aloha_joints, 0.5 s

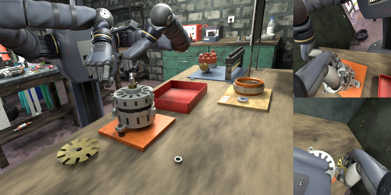R joints 114 28 -102 114 78 -101 122, 495 -111 175, 0 0 -100, 77 -64 0, 5, tips 17 32 106, 18 62 108, 7 43 74, -10 40 66, -22 39 59. L joints 80 24 -63 92 110 -89 -47, 462 11 170, 0 0 -100, 43 90 0, 6, tips 18 -32 106, 18 -62 108, 6 -44 74, -10 -40 66, -21 -39 60. Torso joints 609. Camera 1002 -344 345, -75 55 -37, 62 78 -9
[1.402, 0.423, -1.098, 1.600, 1.911, -1.547, -0.815, 0.06, 0.018, -0.032, 0.106, 0.018, -0.062, 0.108, 0.006, -0.044, 0.074, -0.010, -0.040, 0.066, -0.021, -0.039, 0.060, 1.993, 0.480, -1.777, 1.991, 1.364, -1.769, 2.121, 0.05, 0.017, 0.032, 0.106, 0.018, 0.062, 0.108, 0.007, 0.043, 0.074, -0.010, 0.040, 0.066, -0.022, 0.039, 0.059, 0.609]

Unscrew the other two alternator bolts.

[1.401, 0.416, -1.099, 1.590, 1.914, -1.555, -0.833, 0.06, 0.018, -0.032, 0.106, 0.018, -0.061, 0.107, 0.006, -0.044, 0.075, -0.010, -0.040, 0.066, -0.021, -0.039, 0.060, 1.989, 0.482, -1.791, 2.003, 1.356, -1.760, 2.137, 0.05, 0.017, 0.032, 0.106, 0.017, 0.062, 0.108, 0.007, 0.044, 0.074, -0.010, 0.041, 0.066, -0.021, 0.039, 0.059, 0.609]
